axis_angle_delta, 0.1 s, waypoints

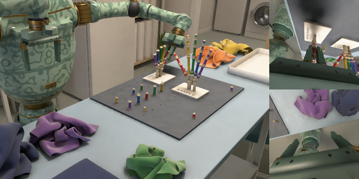R 381 -156 1040, 0 0 -100, 0 -100 0, 110. L 442 503 916, 2 -65 -76, 100 2 1, 14. Base. Camera 1238 -661 1391, -59 68 -43, 75 66 2

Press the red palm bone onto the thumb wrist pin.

right position: 0.0 0.0 0.0; rotation: 0.35 -0.93 -0.04 0.1
left position: 0.1 -0.6 -0.8; rotation: 1.00 0.10 0.00 0.7; gripper: 0.0
base: 0.0 0.0 0.0
